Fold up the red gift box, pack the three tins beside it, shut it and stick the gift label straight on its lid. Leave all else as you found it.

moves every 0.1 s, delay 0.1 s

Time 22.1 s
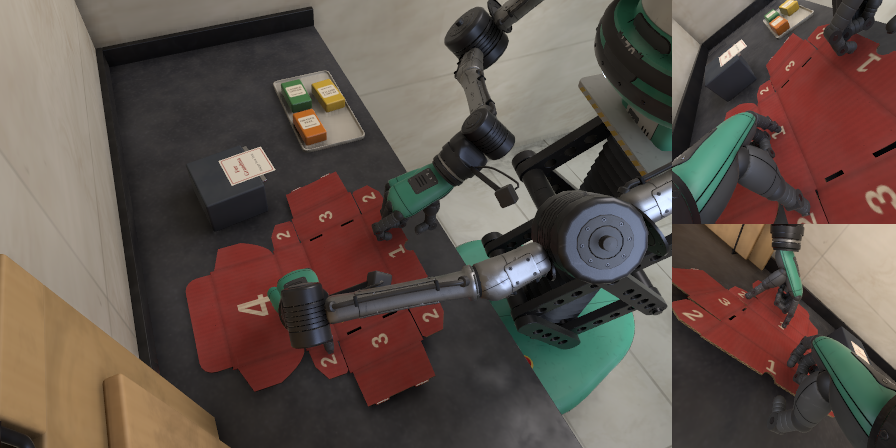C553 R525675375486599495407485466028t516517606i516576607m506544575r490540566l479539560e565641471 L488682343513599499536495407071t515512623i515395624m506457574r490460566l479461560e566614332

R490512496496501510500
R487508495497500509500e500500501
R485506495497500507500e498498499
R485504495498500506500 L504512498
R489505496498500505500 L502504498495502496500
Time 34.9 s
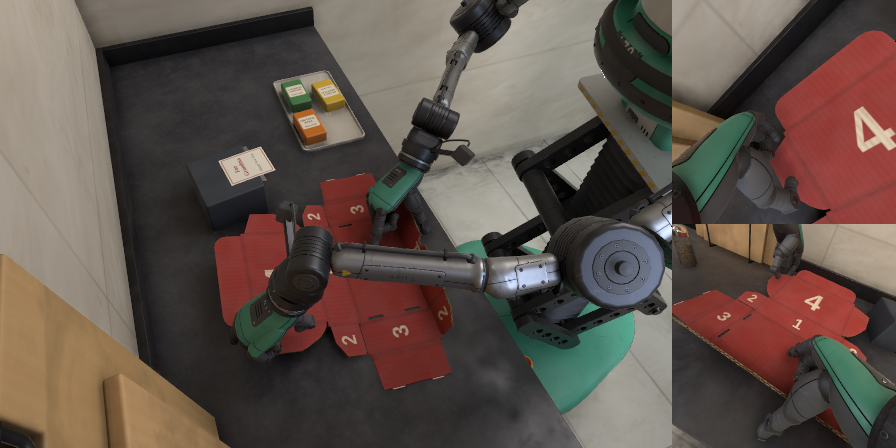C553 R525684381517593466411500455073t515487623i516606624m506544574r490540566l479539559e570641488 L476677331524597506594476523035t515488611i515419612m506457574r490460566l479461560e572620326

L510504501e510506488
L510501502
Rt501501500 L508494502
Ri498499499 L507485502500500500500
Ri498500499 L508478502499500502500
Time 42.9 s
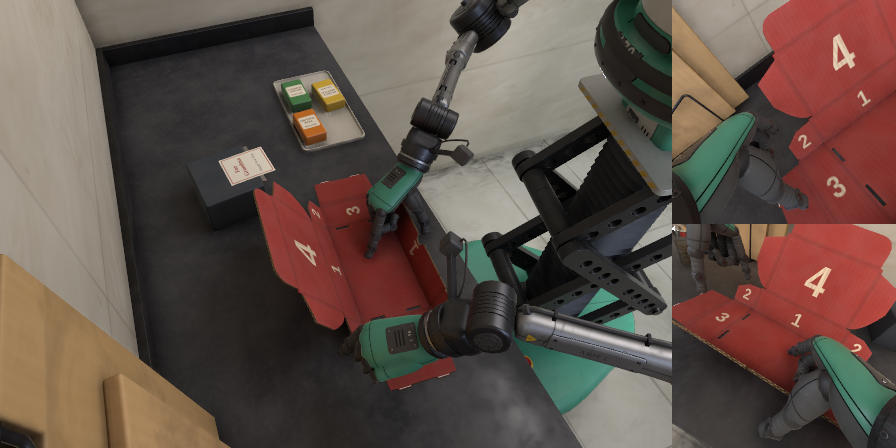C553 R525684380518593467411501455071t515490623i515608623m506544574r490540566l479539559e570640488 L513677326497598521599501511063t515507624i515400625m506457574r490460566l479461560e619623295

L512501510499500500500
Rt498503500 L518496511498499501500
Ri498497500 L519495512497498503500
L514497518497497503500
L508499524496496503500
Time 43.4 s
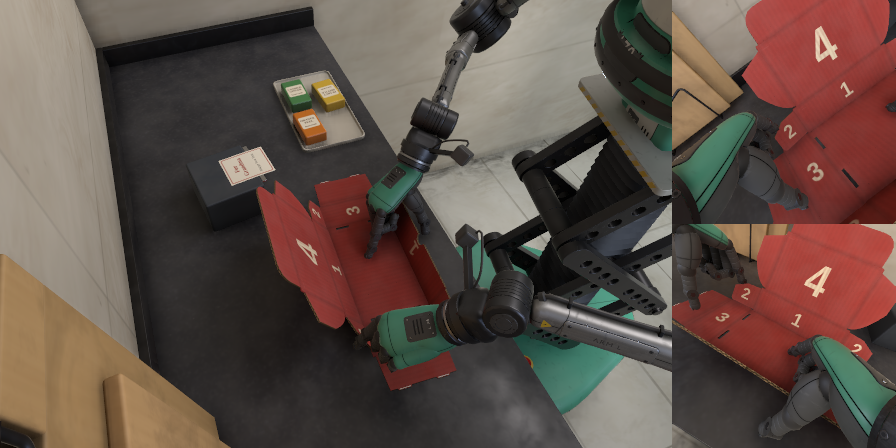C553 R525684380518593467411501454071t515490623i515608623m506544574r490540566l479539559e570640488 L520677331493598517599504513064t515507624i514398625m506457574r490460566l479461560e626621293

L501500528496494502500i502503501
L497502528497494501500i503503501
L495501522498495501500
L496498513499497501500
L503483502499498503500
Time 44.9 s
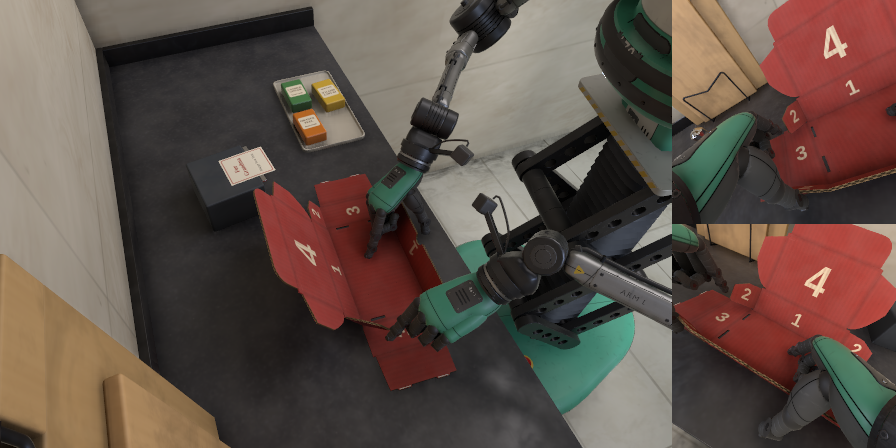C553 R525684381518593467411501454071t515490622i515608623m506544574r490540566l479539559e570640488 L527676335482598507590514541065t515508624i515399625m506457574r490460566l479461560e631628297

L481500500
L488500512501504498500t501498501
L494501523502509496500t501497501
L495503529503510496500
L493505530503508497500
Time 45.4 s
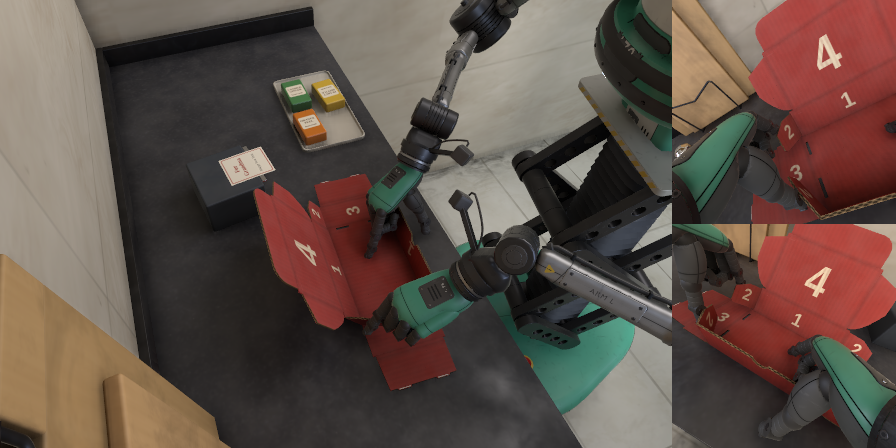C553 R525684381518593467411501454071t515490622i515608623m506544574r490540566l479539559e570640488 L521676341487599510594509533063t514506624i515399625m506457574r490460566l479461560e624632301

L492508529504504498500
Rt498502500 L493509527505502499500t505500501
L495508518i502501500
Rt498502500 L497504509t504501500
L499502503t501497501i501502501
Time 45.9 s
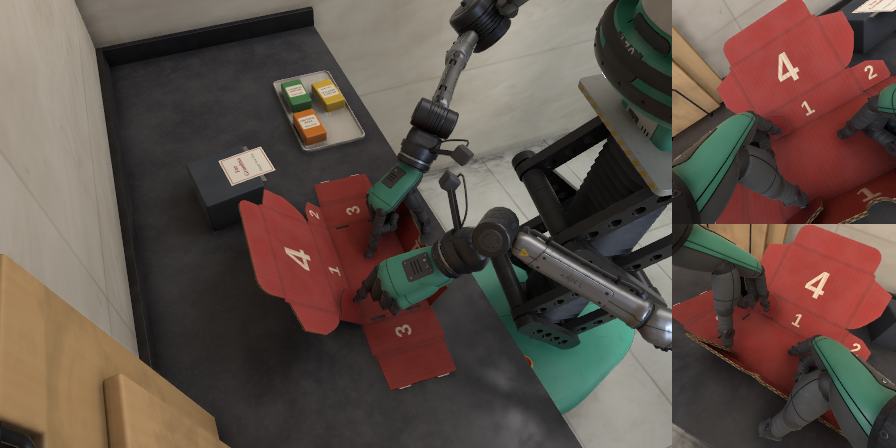C553 R525684381518592467411501455071t515490622i515608623m506544574r490540566l479539559e570641488 L518679354490598516596506528061t516505625i515401626m506457574r490460566l479461560e619638307

L500501499t499492501i500508502m500500497r500499498l500499498
L502498489499499499500r500500497l501500497e502492492
L504495480497499499500m500500497r500500497l501499497
L505493476497500499500t500497500i500504501m501500497r500500497l501499497
L505494478i500501500m501500497r500500497
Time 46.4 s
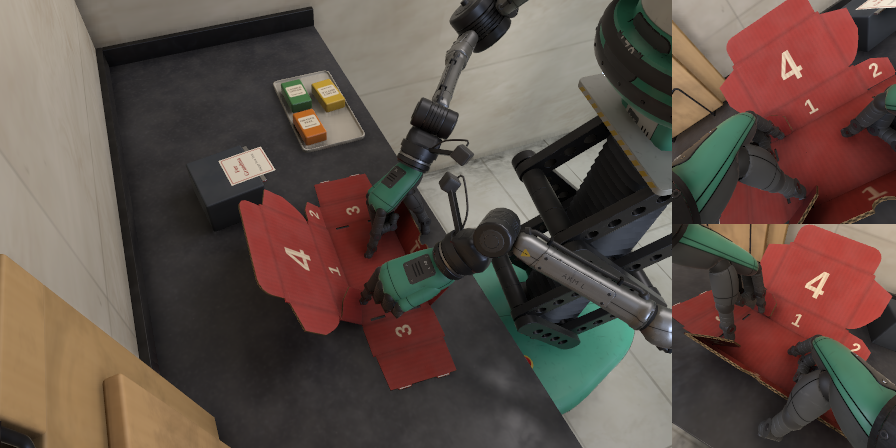C553 R525684381518592467411501454071t515490622i515608623m506544574r490540566l479539559e570640488 L519678349490599514596506529048t515496627i515409628m506457571r490460563l479461557e621634303

L503496483t500503500i500498500m500500497r500500497l500500498
L502497488m500500497r500500497l500500498
L502497490t500511498i500488497m500500506r500500505l500501505
L502496492m500500506r500499505
L501492492m500500506
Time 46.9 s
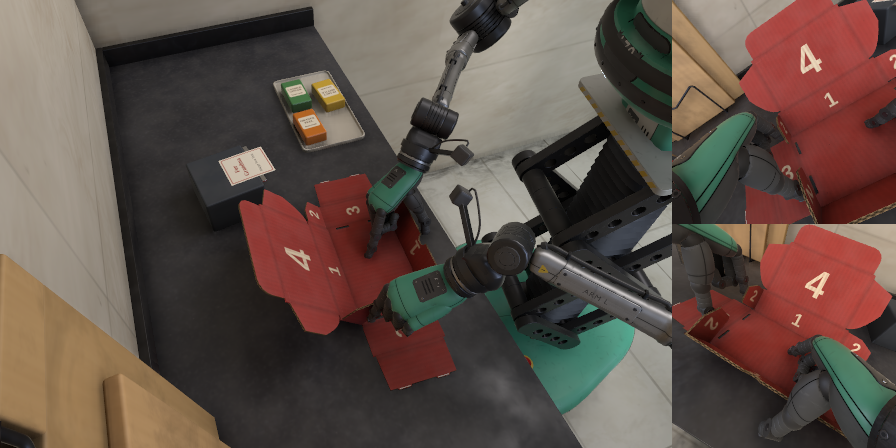C553 R525684381518592467411501454071t515490622i515608623m506544574r490540566l479539559e570640488 L521675341491599513596505528056t515503626i515406627m507457571r490460563l479461557e624629298

L501486493r500500502
L501480494
L501476495500501500500t500499500i500496499
L500477492499505502500t500493500i500502499
L501483489498510503500t500489499i500506499
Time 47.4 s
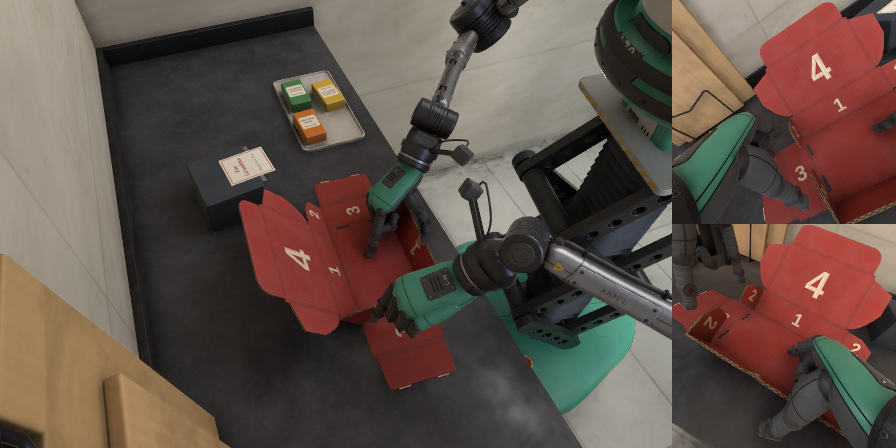C553 R525684381518592467411501454071t515490622i515608623m506544574r490540566l479539559e570640488 L522666338490599513596506527061t515506625i515404627m507457574r490460566l479461560e625623294

L506493486495516503500t500490497
L513502484493520503500t500491492
L520514485491522503500t500489484i499505490
L523522487490521502500t500490485i500510483
L519525491494513500500t500496491i501510483
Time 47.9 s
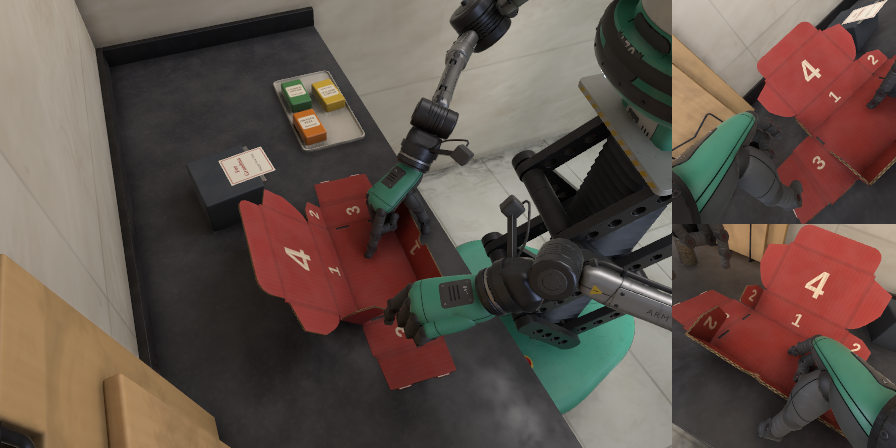C553 R525684381518593467411501454071t515490622i515608623m506544574r490540566l479539559e570640488 L529666330488599504599513494036t516487613i515415621m507457574r490460566l479461560e633604286

L512522495498505500500t500499498i501504495
L506514498t500494498i500501503m500500499r500500499l500500499
Lt500498499i500501499m500499500r499500500l500500499
Lt500498500i500502498
Lt500495499i501508495m500500497r500499498l500500498
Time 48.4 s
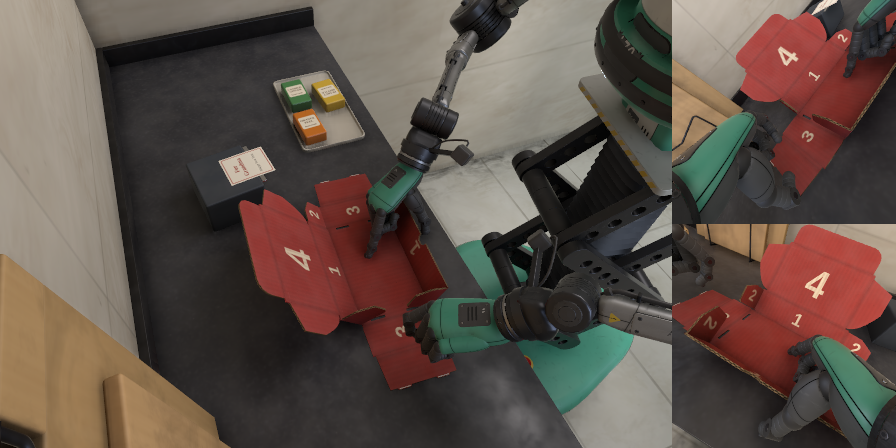C553 R525684381518593467411501454071t515490622i515608623m506544574r490540566l479539559e570640488 L534674328487599502598513485027t516482607i516423610m507456574r490460566l479461559e634601286

Lt500501499i500500498m499500500r500500501l500500501
Lt501497499i501503498m500501500r501500500l501500500
Lt500503500i499496500m500500502r500500501l501500501
Ri498497500 Li500498500
Ll500500501
hold
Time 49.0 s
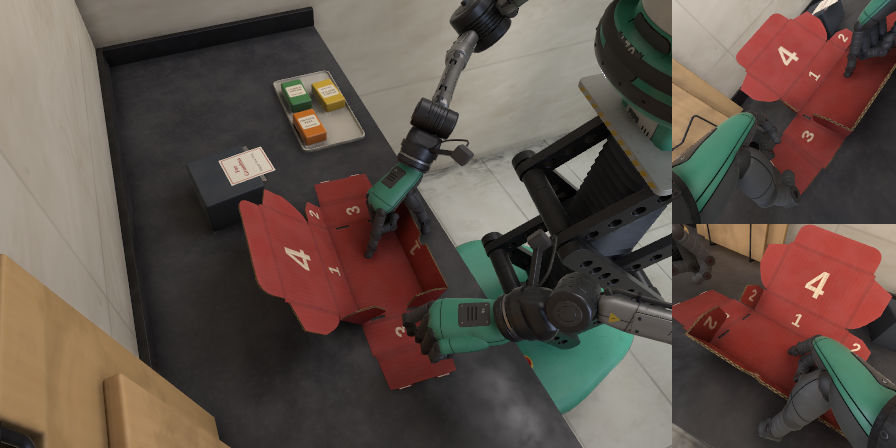C553 R525684381518593467411501454071t515490622i515608623m506544574r490540566l479539559e570640488 L534674328487599502598513485027t516482606i516424607m506456574r490460566l479461559e634601286

Lt500501500
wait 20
L505519499
L511536499
L509536500500499499500
L502524500e501516505
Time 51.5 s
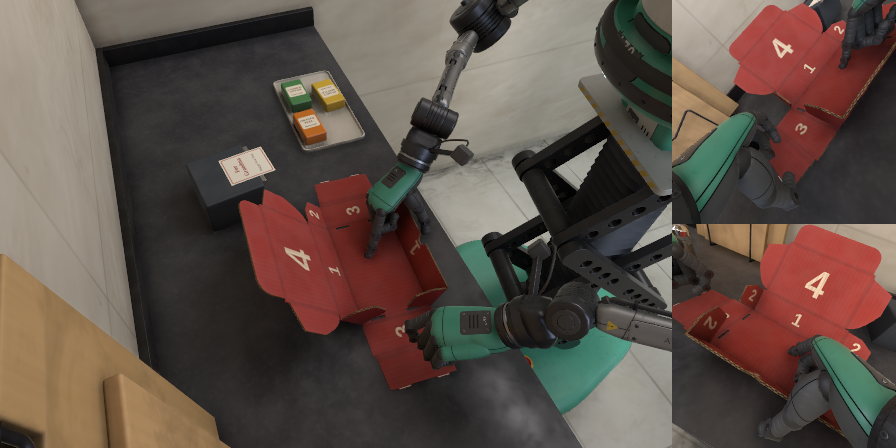C553 R525684381518593467411501454071t515490622i515608623m506544574r490540566l479539559e570640488 L537683328488599502598512486028t516483606i516424607m506456574r490460566l479461560e636607287

L498514500
L496508499
L494508497500500500500
Rt498502500 L490508496
L489508495
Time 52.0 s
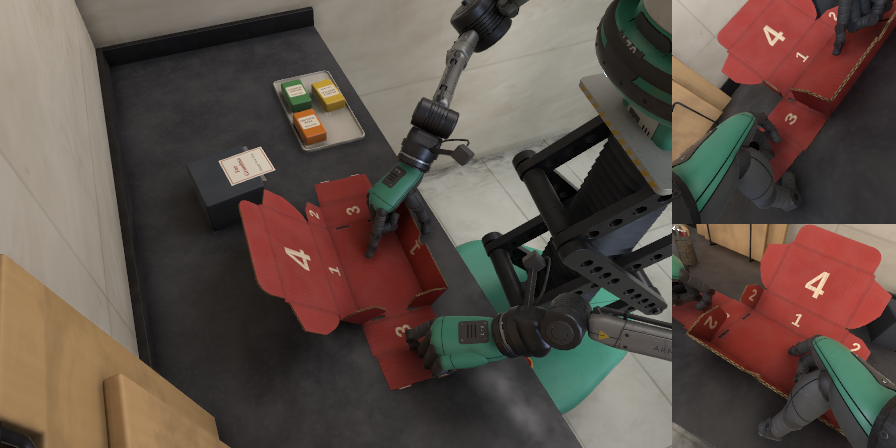C553 R525684381518593467411501454071t515491622i515608622m506544574r490540566l479539559e570640488 L535686328488599501598512486028t516483606i516424607m506456574r490460566l479461560e635610288

L490509496
L492509496
Lt499498500
L496507497t498498500
L497506497
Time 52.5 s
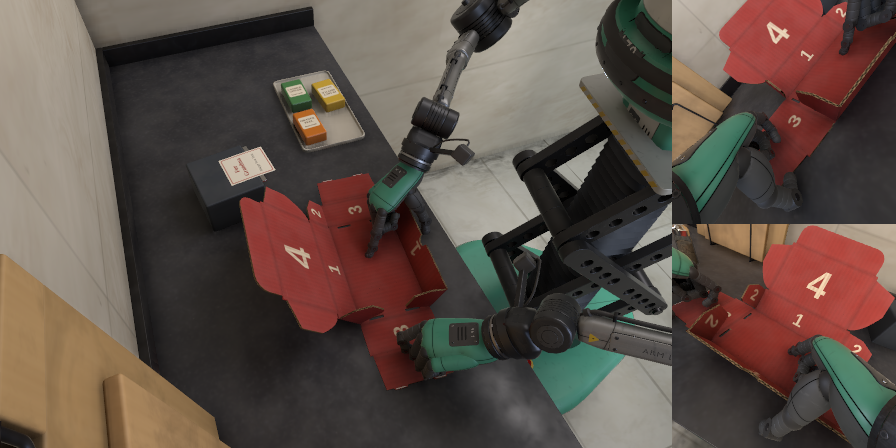C553 R525684381518593467411501454070t515491622i515608623m506544574r490540566l479539559e570640488 L533686327489599501598511486029t518484607i516424607m506456574r490460566l479461560e634612289

L496504498t497497499
L496502498
L496499498499500502500t497498499
L497495498497500502500
Ri498496501 L497490500496500501500
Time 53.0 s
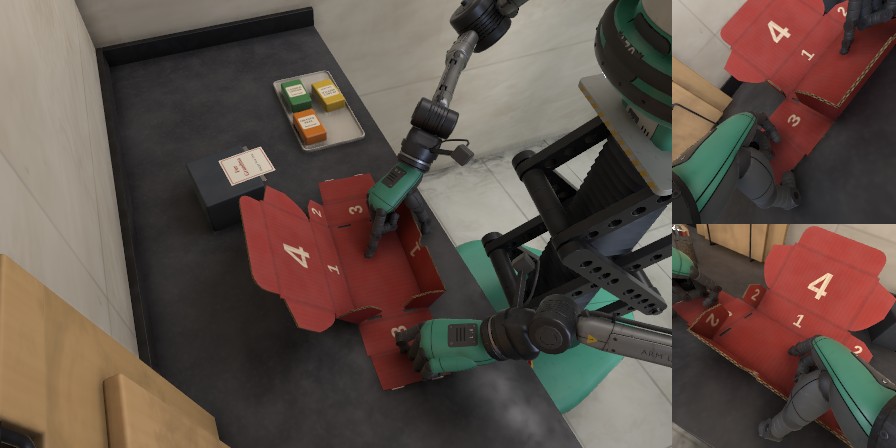C553 R525684381518593467411501455071t515490622i515608623m506544574r490540566l479539559e570640488 L532686327488599500598512486027t516482606i516424607m506456574r490460566l479461560e634612289

L497486502495500501500
L496482504493499501500
L495479507491499501500
L494477511490500502500
L495479514490501503500t501501500
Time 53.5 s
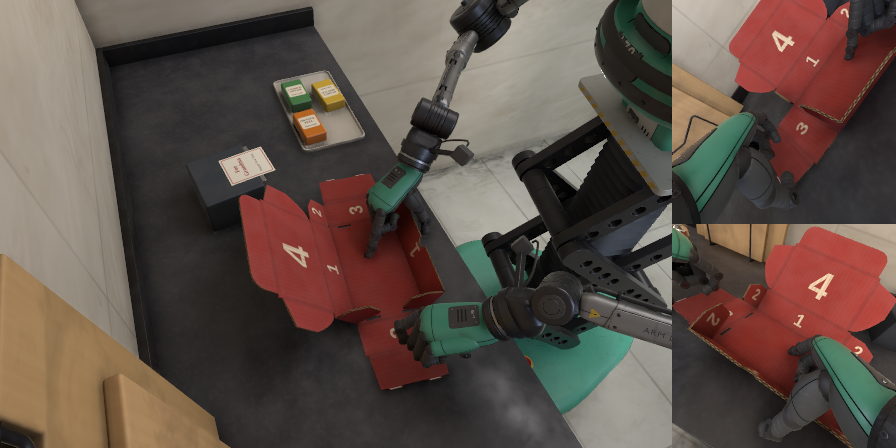C553 R525684381518593467411501455071t515490622i515608623m506544574r490540566l479539559e570640488 L531677328486598487598513486026t514481606i516424607m506456574r490460566l479461560e633613289

L494481518490502503500
L493482520491503503500
L493485522493503503500
L493488522496503503500t501501500
L493492522499504503500
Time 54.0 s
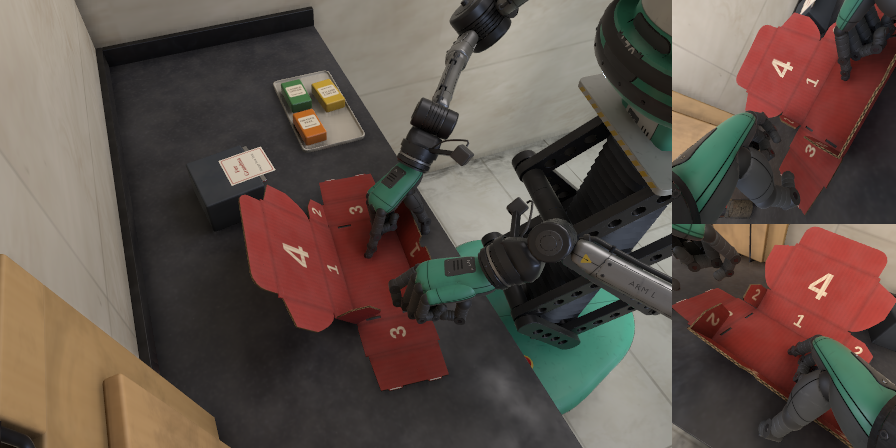C553 R525684381518593467411501455071t515490622i515608623m506544574r490540566l479539559e570640488 L528667338479594473597516480027t515482606i516424607m506456574r490460566l479461560e628622293

L493495521500504502500
L494498519501503501500
L494499516501502501500
L496501511500502501500
hold
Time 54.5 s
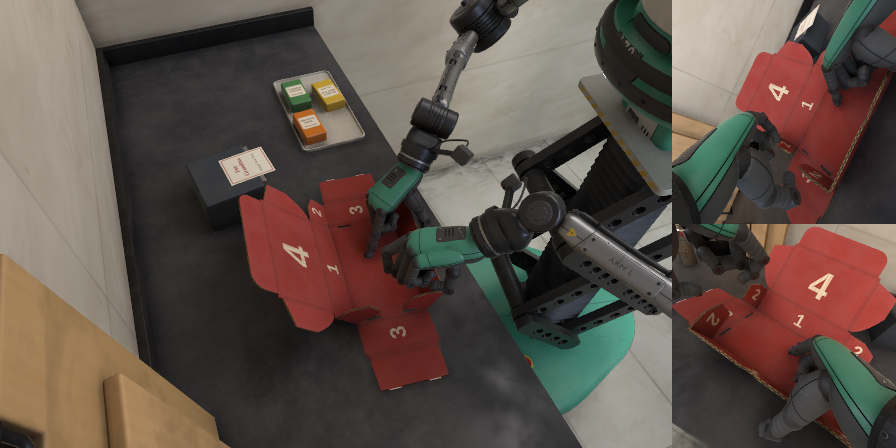C553 R525684381518593467411501455071t516490622i515608623m506544574r490540566l479539559e570640488 L525665348474593475595519474027t516482606i516424607m506456574r490460566l479461560e624628298

L501501494500499500500
L504501484500497499500
L507504475500496498500
L509508471500496497500
L513512473503496496500
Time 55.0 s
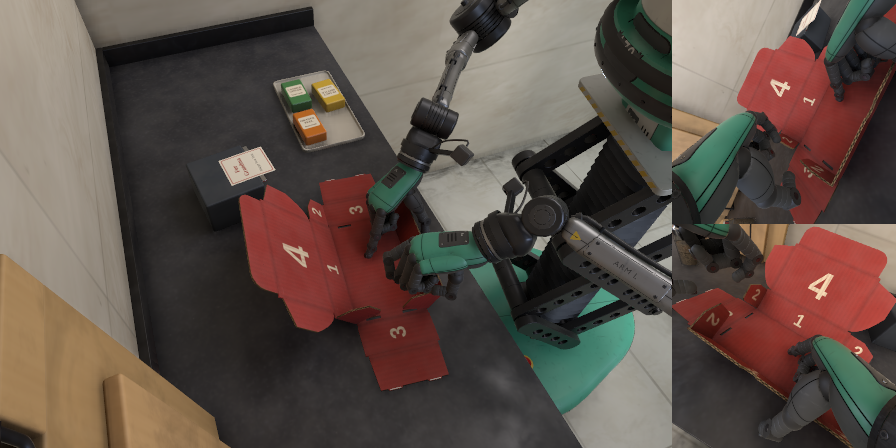C553 R525684381518592467411501455071t515490622i515608623m506544574r490540566l479539559e570640488 L527666341477594473596518478027t516482606i516424607m506456574r490460566l479461560e628622294

L518514478506497496500
L521510487505498497500
L520504496504498498500
L512501501502499499500
hold
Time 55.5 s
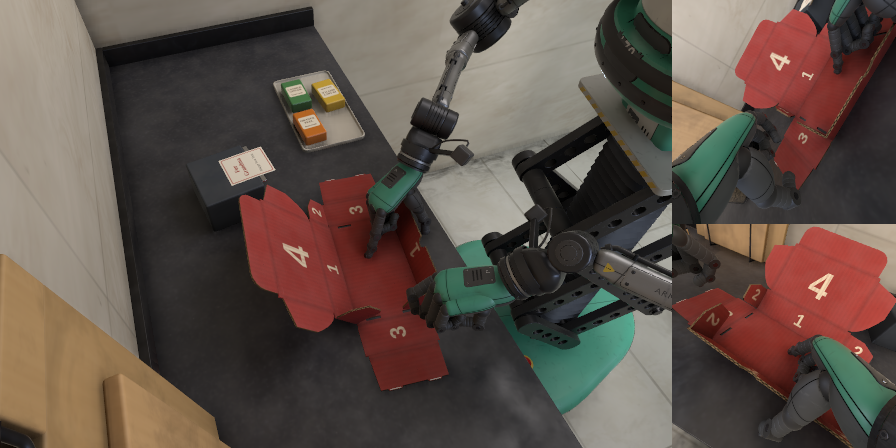C553 R525684381518593467411501455071t515490622i515608623m506544574r490540566l479539559e570640488 L537671334482596480598514483027t516482606i516424607m506456574r490460566l479461560e635610288

hold
L499500499
hold
hold
Ri498496501
hold
Rt497502501
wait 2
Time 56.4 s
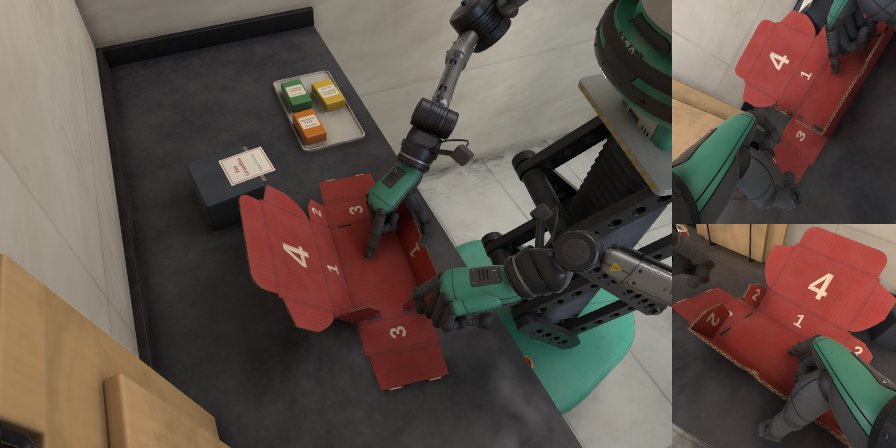C553 R525684381518593467411501455071t515490622i515608623m506544574r490540566l479539559e570640488 L537671334482596480598514483027t516482606i516424607m506456574r490460566l479461560e635609288

Rt497503500
hold
hold
hold
hold
hold
hold
hold
hold
Ri498497500
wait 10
L494514485511504496500
L488527470522507493500e494469490
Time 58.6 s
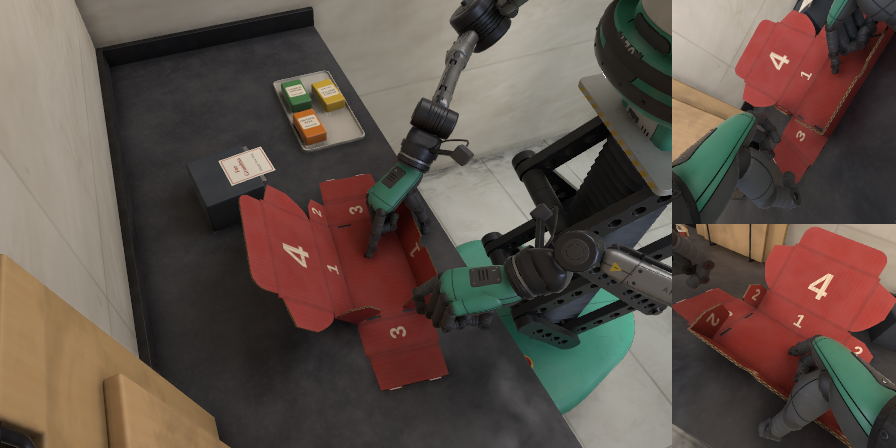C553 R525684381518592466411501455071t515490622i515608623m506544574r490540566l479539559e570640488 L537673333484598485597513481027t516482606i516424607m506456574r490460566l479461560e635607287

Rt497502500i499498500 L488527472519504496500e495482494
L493523486
Ri499498500 L498521497
L498518499
L498515499
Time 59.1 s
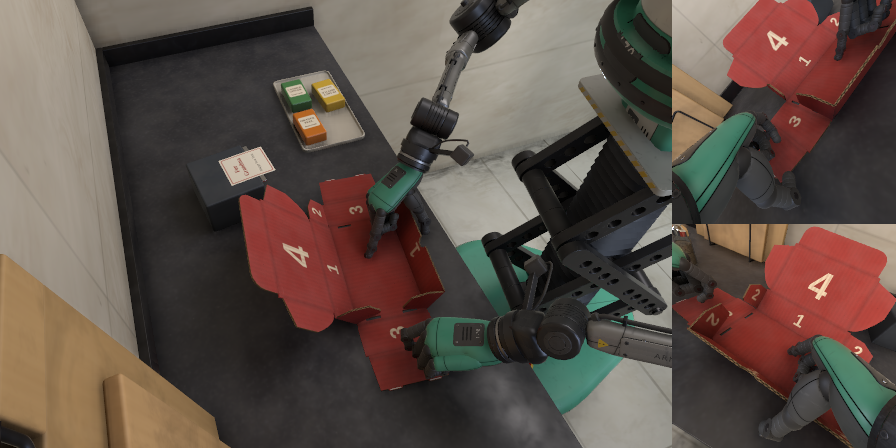C553 R525684381518592467411501455071t515490622i516608623m506544574r490540566l479539559e570641488 L534685326488599502597512480027t516482606i516424607m506456574r490460566l479461560e634607287

L498511499
L497507499
L494507498
Ri498497500 L491507497
L491507497
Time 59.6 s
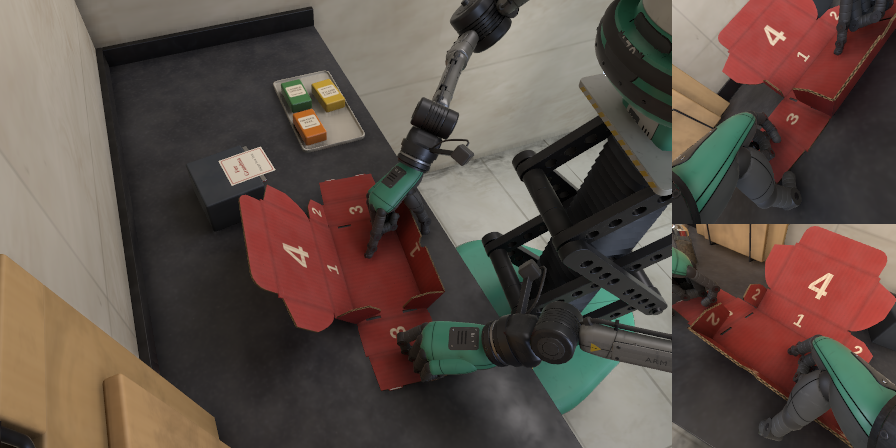C553 R525684381518593467411501455070t515491622i515609622m506544574r490540566l479539559e569640488 L532686326488599502597512480028t517483606i516424607m506456574r490460566l479461560e633610288

L492507497t499500500
L492507497
L493507497t498499500
L494507497
hold
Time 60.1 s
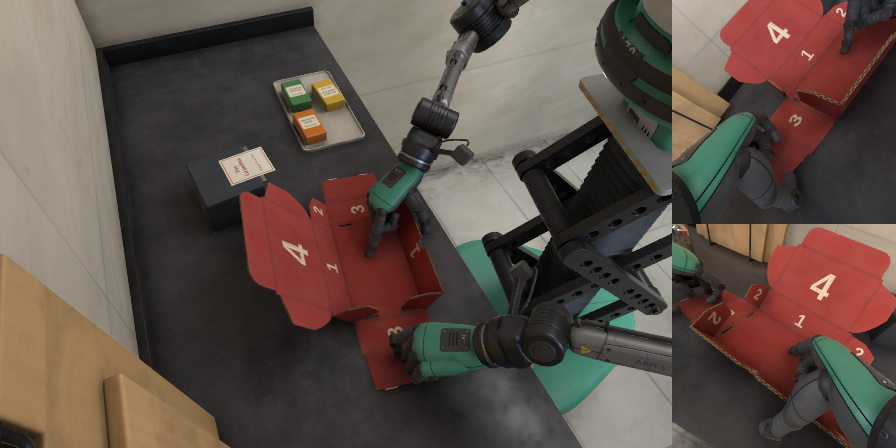C553 R525684381518593467411501455070t515491622i515608622m506544574r490540566l479539559e570641488 L530686325489599502597511480029t518484607i516424607m506456574r490460566l479461560e631611288

Ri498496501 Lt497498500
Ri499496501
L497506498t497498499
L497505498
L497503498t497498499
L498502498t497498499
L498500498
L497498499499500501500
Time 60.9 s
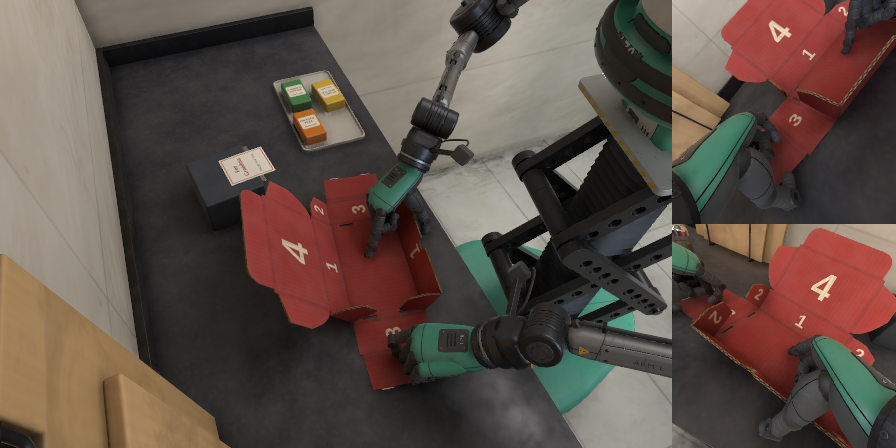C553 R525684381518593467411501455071t515491622i515608623m506544574r490540566l479539559e570641488 L529686325488599502597512480027t515482606i516424607m506456574r490460566l479461560e631611288

L497495499498500501500
L498491500496500501500t499500500
L498487501495499501500
L497483504494499501500
L496480507492499501500t500499500
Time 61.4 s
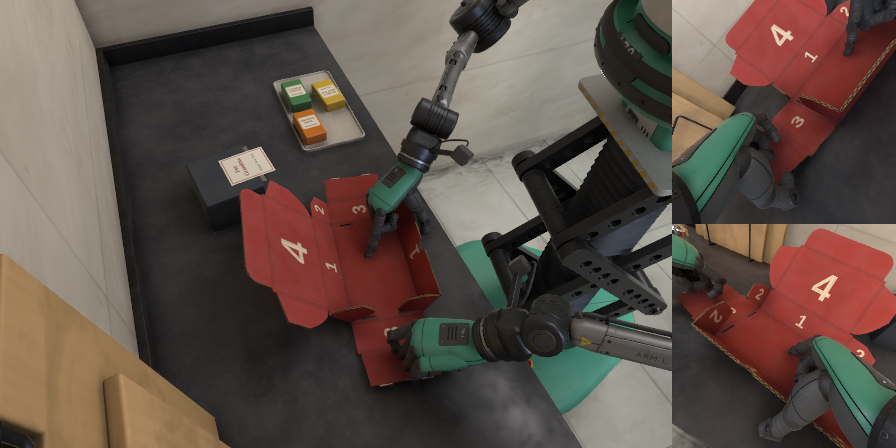C553 R525684381518593467411501455071t515490622i515608623m506544574r490540566l479539559e570641488 L529683325487599497597512480027t515482606i516424607m506456574r490460566l479461560e632611288

L495478511491500502500t501499500
L495478514490502503500t501499500
L494479518490502504500
L494480521490502505500t501499499
L494484523493503504500
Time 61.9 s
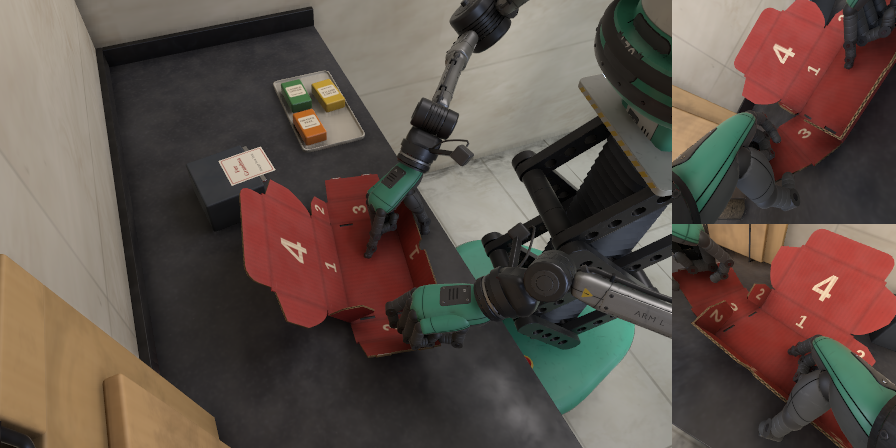C553 R525684381518593467411501455071t515490622i515608623m506544574r490540566l479539559e570641488 L527671331481596479596514477028t515483607i516424607m506456574r490460566l479461560e629615290

Ri499496501 L493487524496504503500
L493491523498504503500t501499499
L493494523500503502500
L494498521501503502500
L494500518501503501500
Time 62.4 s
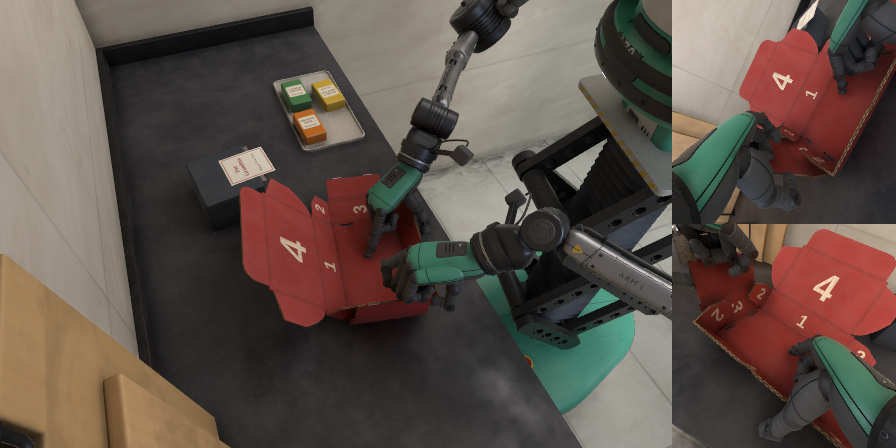C553 R525684381518593467411501455071t515490622i515609622m506544574r490540566l479539559e570641488 L524665343474593475594518471028t516483607i516424607m506456574r490460566l479461560e625623294

L495501513501502501500
L495502508t501498499
L498502497500500500500
L501502487500499499500
Ri499495501 L504505477500497498500
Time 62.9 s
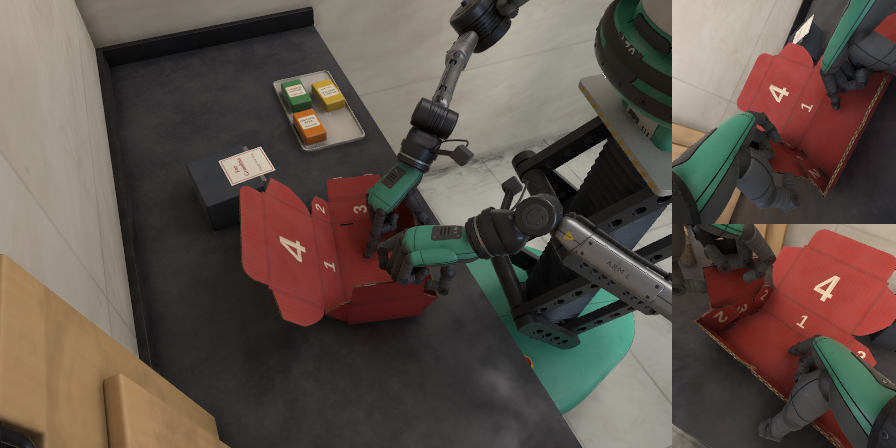C553 R525684381518593467411501455072t516490622i515609622m506544574r490540566l479539559e570641488 L523664346473593476593519469028t516483606i516424607m506456575r490460566l479461560e625624295

Ri499494501 L506509471500495497500
L511512471502495496500
L516514476505497496500
L520511485505498497500t500501500
L521506493504498498500
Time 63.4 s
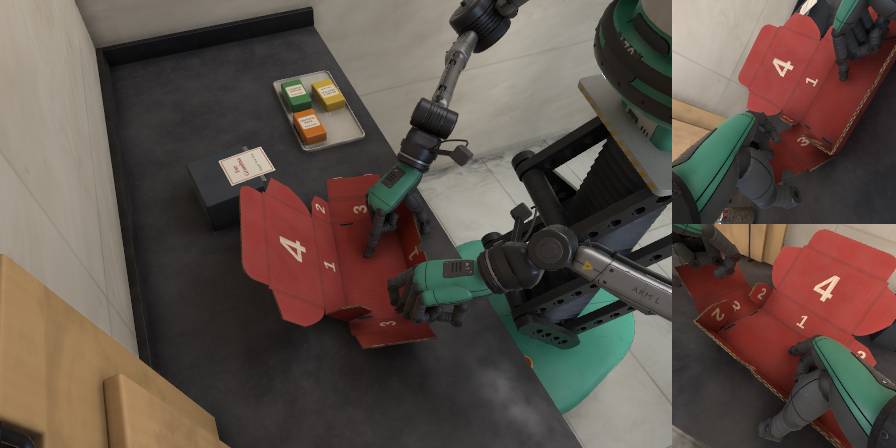C553 R525684381518593467411501455072t516490622i515609622m506544574r490540566l479539559e570641488 L530670333480595478596515476026t517481606i516424607m506456574r490460566l479461560e632611288

L514502499502499498500
Ri500494502
hold
Ri499493502
hold
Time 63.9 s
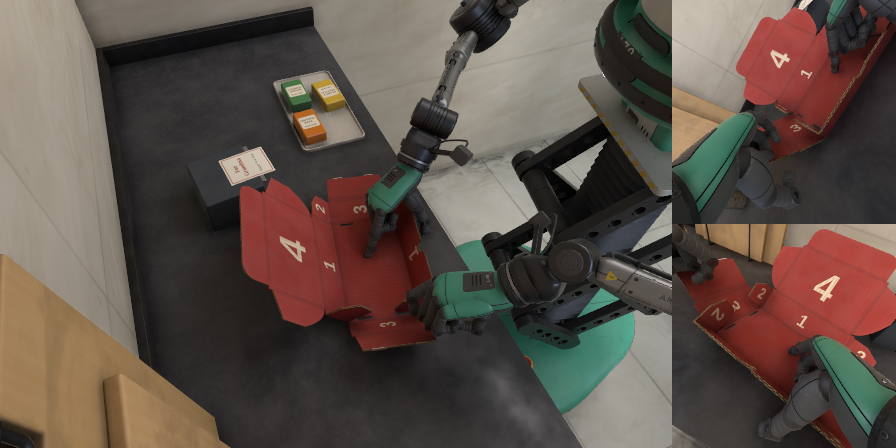C553 R525684381518593467411501455071t516490622i515608623m506544574r490540566l479539559e570641488 L535670332482596480596514477027t517482606i516424607m506456574r490460566l479461560e634607287

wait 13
Ri498493502
hold
hold
hold
hold
hold
hold
hold
Ri499492502
hold
hold
hold
hold
Ri499493502
hold
hold
hold
hold
hold
hold
hold
hold
Lt499501500
Lt500502502i500498503m500500501
Lt502507510i500491512m499498515
Lt502516516i501479516m498484537
Lt499524515i506474512m499453547
Lt497522507i506485505m501442533
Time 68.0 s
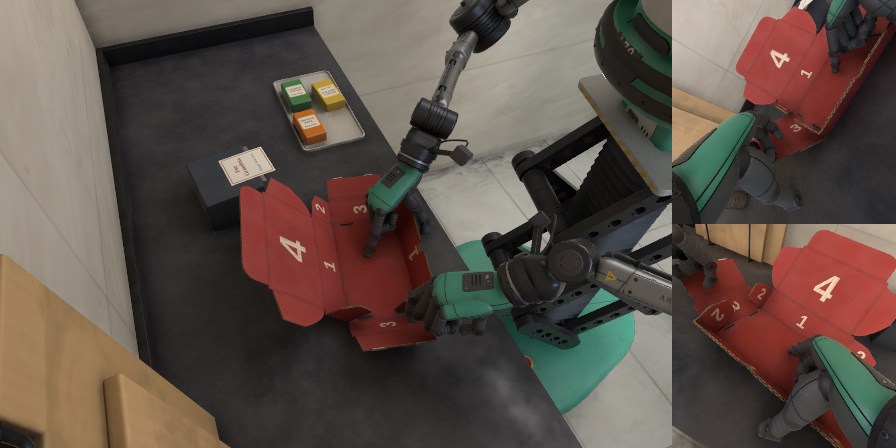C553 R525684381518593467411501455071t516490622i515608623m506544574r490540566l479539559e570641488 L535670332482596480596514477062t518498623i518401624m504440613r490460566l479461560e634607287

Lt498513501i506497501m502461513
Ri499493502 Lt499506499i503499500m502480501
Lm500491499
hold
Lm500497500
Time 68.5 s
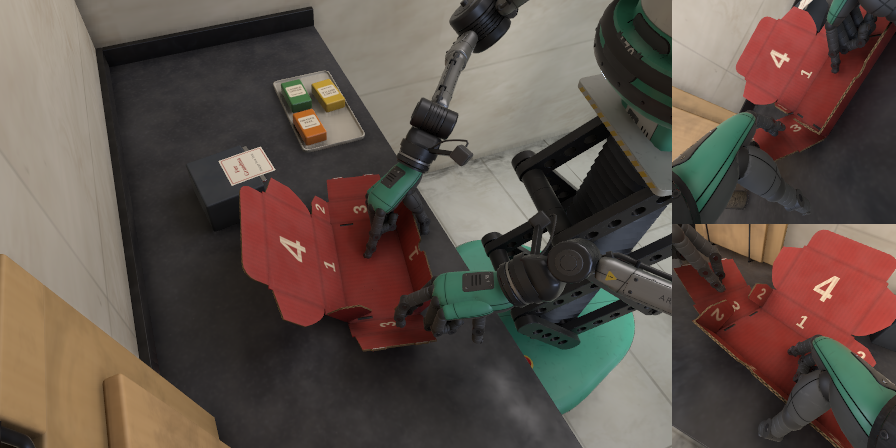C553 R525684381518593467411501455071t516490622i515608623m506544574r490540566l479539559e570641488 L534670332482596480596514477096t516512623i524395625m506395625r490460566l479461560e634607287

hold
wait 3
R502496500502508497500 L498494500507500495500
R502481500502516497500 L495488500514500490500
R502465499501513499500t500498501i498497500 L491482499520501487500
R502456500t502499502i500503499 L489480500524501485500
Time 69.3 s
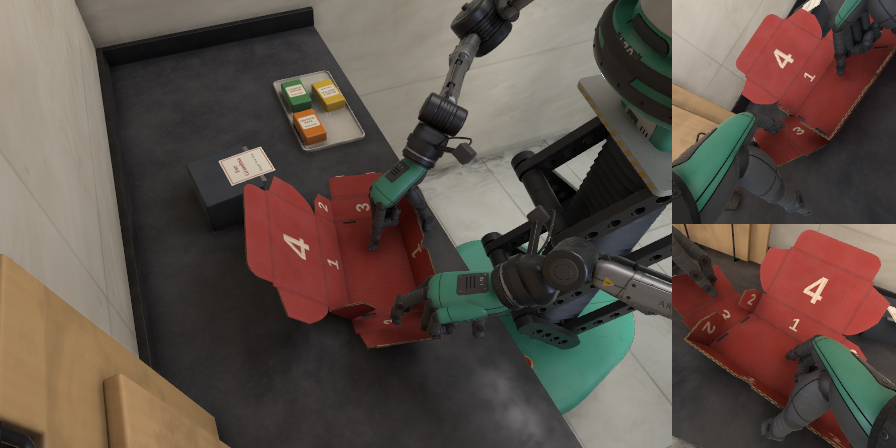C553 R525677381515593465405503469065t513491623i514598626m506544574r490540566l479539559e570642486 L533667333494600497598505479096t516512623i524395625m506394625r490460566l479461560e631603286

R499461507t502502502i500502499 L488481510522501486500
R495475518503500501500i501503499 L489487523517501489500
R489483532505500503500e495486523 L491496535510500494500
R486482542506499504500e497482531 L492505543504500497500
R480484547506499504500i500504499e499480533 L494517543
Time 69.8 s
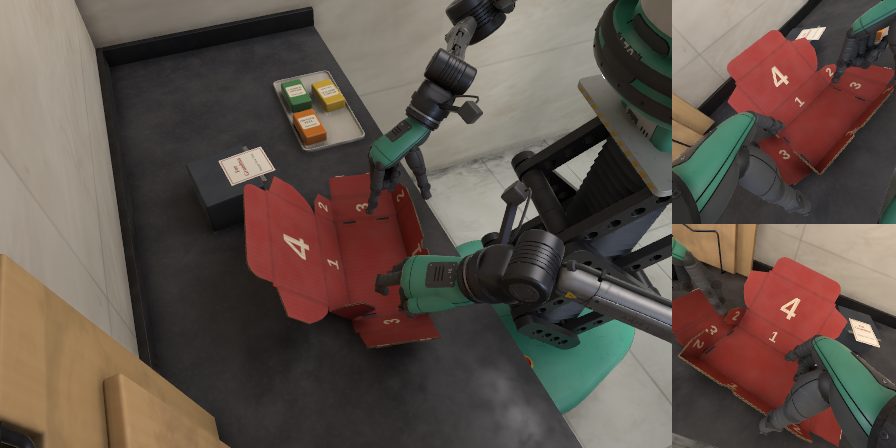C553 R521663393510595471405501469062t515493625i515596626m506544574r490540566l479539559e567636494 L528662347511597522597495477096t515512623i524395624m506394625r490460566l479461560e622616291

R474492547506500503500e500481530 L495528536
R467501539506500502500 L497533525
R461508528505500502500 L499531514
R459517513504500501500 L500526505
R459525498 L500523501
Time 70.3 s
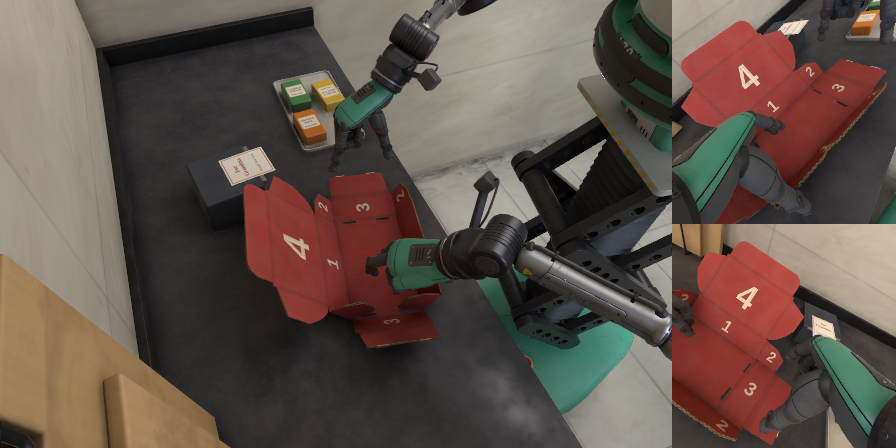C553 R503664411507598480405500469063t515493625i515599626m506544574r490540566l479539559e566629502 L527677359511597522597494477096t515512623i524395624m506394625r490460566l479461560e618627298

R468529489 L500521500
R483529488 L500519499
R494521492 L502516499
R498511496 Lt498498501
R498504498 Lt498497501m498497502
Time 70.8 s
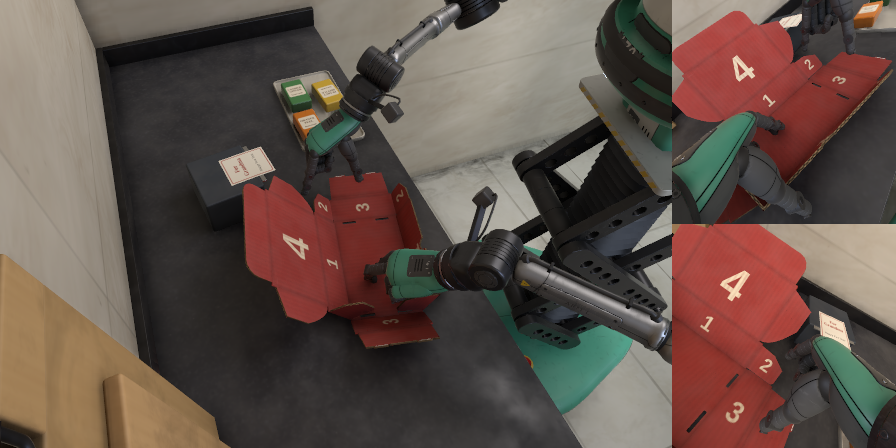C553 R495675407507598481405500469063t515493625i515599626m506544574r490540566l479539559e564632494 L526682359507597523597499478096t516514622i524395624m508395624r490460566l479461560e620629299

hold
Lm497497502
Lt499496501
Lm496496502
R496502499 Lt499497501
Lm496495502
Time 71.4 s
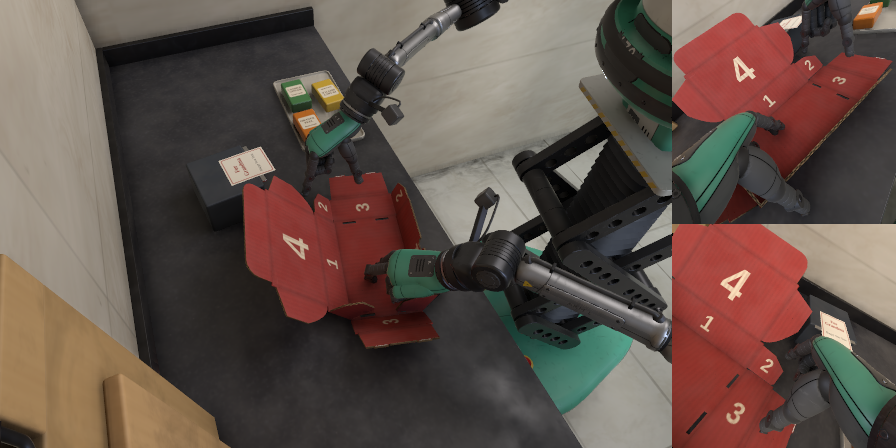C553 R495676407506598480405500469063t515493625i515599626m506544574r490540566l479539559e564632494 L526681359505597523597500478096t515511623i524395624m507396625r490460566l479461560e620629299

Lm496494501
hold
Lt500499500m496494501
R498503500 Lm496493501
R500513500
R503520500 Lt500501500
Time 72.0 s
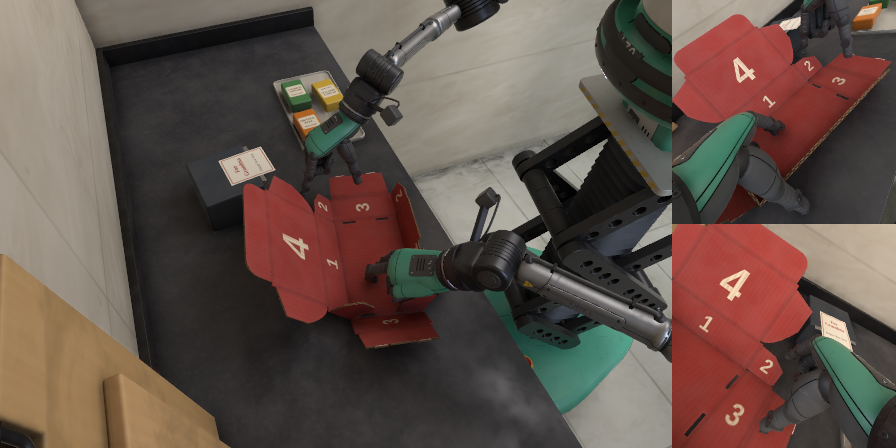C553 R494676407506598480405500469063t515493625i515599626m506544574r490540566l479539559e564633494 L526681359505597523597500477096t514510623i524395624m507396625r490460566l479461560e620629299

R510513498 Lt501502500m496492500
R515500497500501500500 Lm495491500
R518494497500502502500
R519494496501502504500e507502507 Lm495491500
R518496488502503505500e504504498 Lm496491500
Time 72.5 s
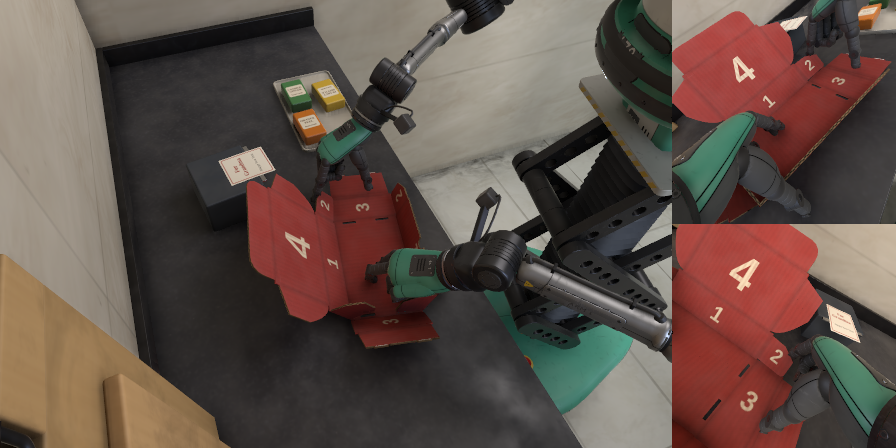C553 R502679406503598480404497471064t515493625i514601625m506544574r490540566l479539559e568635496 L527681359505597523597500477096t515513623i524395624m506395625r490460566l479461560e620629299

R515498480503504505500 Lm496490500
R511500474503505503500i502499500
R507502473502506502500i502499500
R503502478501505501500i502500500 Lt500499500m496490499
R502498488501503501500 Lm496489499
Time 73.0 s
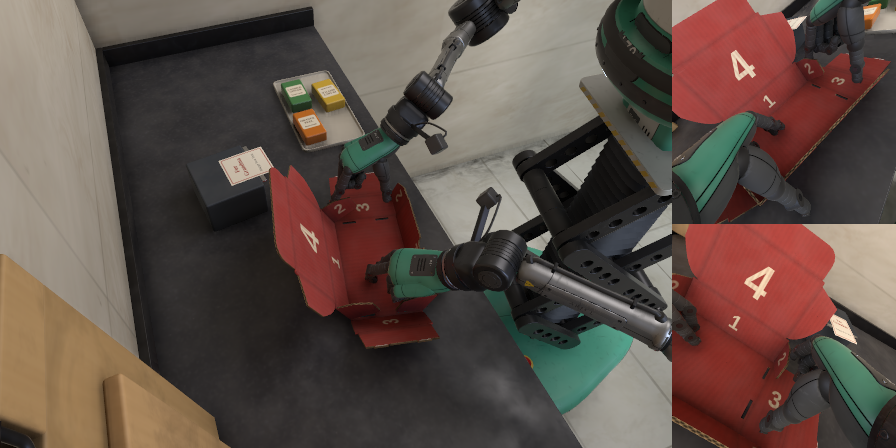C553 R508677396494599484402491480062t515493625i515597626m506544574r490540566l479539559e568640487 L527681359505597523597500477096t515512623i524395624m506395626r490460566l479461560e620629299

R505483501500502503500i502504499
R510471512499503504500i502505498 Lt501499501
R518477522499509503500i501506497 Lm496489499
R523494526500513501500e514503517 Lm496489499
R519517522500512500500i499504499e517505514 Lt499501500
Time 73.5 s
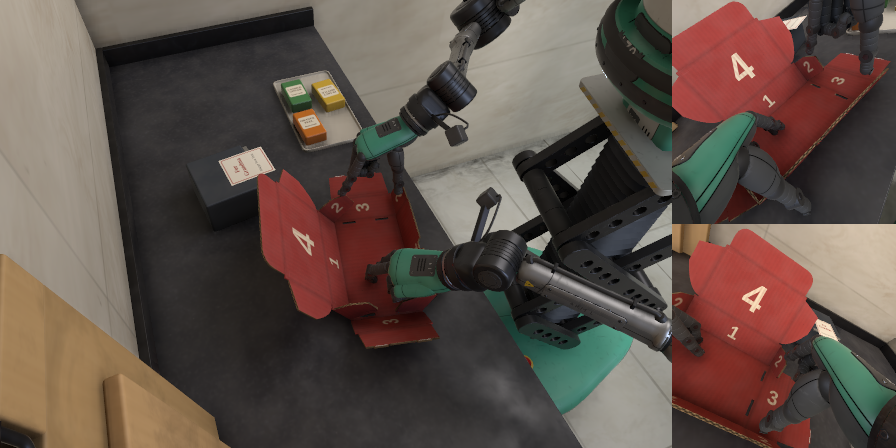C553 R515668401487598484401486491062t515493625i516597626m506544574r490540566l479539559e572640492 L527681359505597523597500477096t517511623i524395624m506394625r490460566l479461560e620629299

R509531514500508499500i499503499e515506509 Lt498501500
R493525506501504499500 Lm496488499
R481511500
R475502496
R475501495
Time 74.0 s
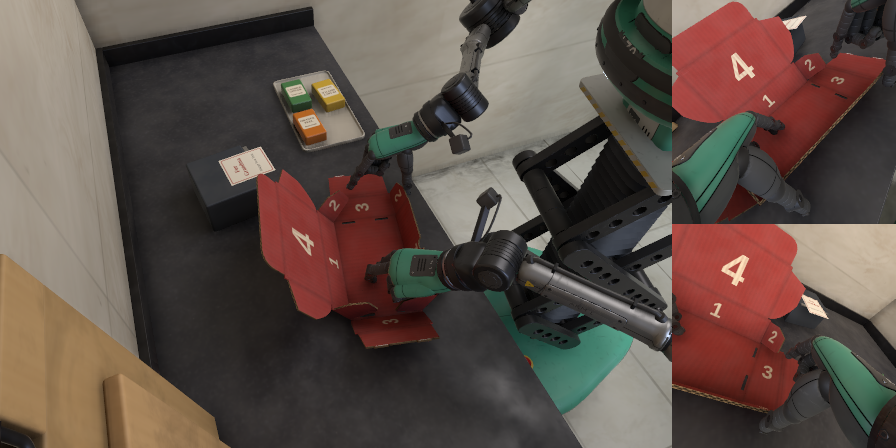C553 R515677406486598486401486501065t514493624i515600625m506544574r490540566l479539559e574642492 L527682359505597523597500477096t515512623i524395624m506385624r490460566l479461560e620629299

R478500493 Lm496502502
R484500491500499500500t502502500 Lm496508504
R495501483500495497500 Lm496510504
R504502475500491495500 Lm496512505
R507504470499490495500t503501500e492499485 Lm497515505
